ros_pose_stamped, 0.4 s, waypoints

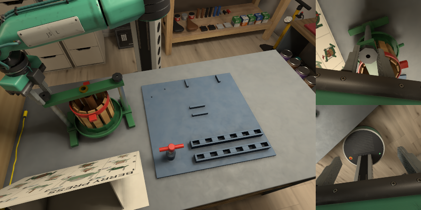R 402 -137 330, 0 0 -100, 0 -100 0, 110. L 705 -32 234, -1 0 -100, -99 -16 1, 33. Base. Camera 922 426 684, -53 -18 -83, -30 95 -2
right_pose: {position: {x: 0.4023, y: -0.1370, z: 0.3299}, orientation: {x: -1.000, y: 0.000, z: 0.001, w: 0.000}}
right_gripper: {position: 0.1100}
left_pose: {position: {x: 0.7050, y: -0.0319, z: 0.2345}, orientation: {x: 0.760, y: -0.650, z: -0.003, w: 0.002}}
left_gripper: {position: 0.0329}
base: {forward: 0.0000, left: 0.0000, turn_left: 0.000}

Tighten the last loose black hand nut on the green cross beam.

right_pose: {position: {x: 0.4015, y: -0.1361, z: 0.3293}, orientation: {x: -1.000, y: 0.000, z: 0.001, w: 0.000}}
left_pose: {position: {x: 0.7042, y: -0.0318, z: 0.2350}, orientation: {x: 0.405, y: -0.914, z: -0.002, w: 0.005}}
left_gripper: {position: 0.0230}
base: {forward: 0.0001, left: -0.0001, turn_left: 0.000}
